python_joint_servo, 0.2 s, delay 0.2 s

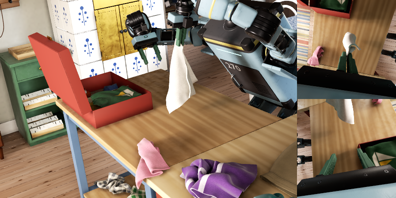R joints 118 55 -53 110 115 -91 -29, 470 -191 211, 0 57 -82, 100 -1 0, 62. L joints 160 26 -85 85 121 -99 -26, 494 84 345, 10 -21 -97, -99 3 -11, 5. Torso joints 279. Base. Camera 1390 1459 791, -43 -82 -38, -86 51 -11
right.servo_j([2.055, 0.956, -0.930, 1.923, 2.015, -1.580, -0.498])
right.gripper.move(0.062)
left.servo_j([2.797, 0.461, -1.475, 1.481, 2.114, -1.722, -0.460])
left.gripper.move(0.005)
torso.move(0.279)
base.move(0.000, 0.000, 0.000)

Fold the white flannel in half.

right.servo_j([2.055, 0.958, -0.929, 1.924, 2.016, -1.581, -0.498])
left.servo_j([2.807, 0.472, -1.457, 1.489, 2.138, -1.721, -0.422])
left.gripper.move(0.000)
